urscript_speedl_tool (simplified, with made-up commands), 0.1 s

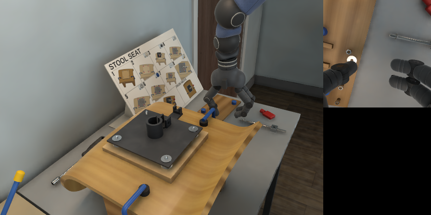R 201 561 811, 8 100 -4, 90 -9 -42, 56, tips 0 -47 174, 15 31 161, -15 31 161. Base. Camera 625, -4 54 84, 100 7 0

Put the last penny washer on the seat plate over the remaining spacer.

speedl(in_tool([-0.005, -0.019, 0.000, 0.00, 0.00, 0.00]), a=5)
rq_move(192)
set_thumb([0.000, 0.042, -0.036])
set_index([0.000, -0.010, 0.002])
set_middle([0.000, 0.000, 0.000])
set_base([0.000, 0.000, 0.00])
